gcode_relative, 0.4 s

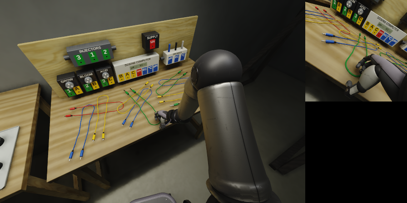R 480 -119 16, -6 33 -94, 98 20 1, 28, tips 13 8 94, 14 60 92, 5 36 63, -8 33 55. Base. Head -12 48. Camera 128 -18 601, 66 -14 -74, -21 -98 0

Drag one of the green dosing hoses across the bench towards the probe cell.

G91 G1 X0.1 Y0.5 Z-3.7 A0.0 B0.0 C0.0 S16.4
M100 (thumb) 1.0 7.1 -0.3
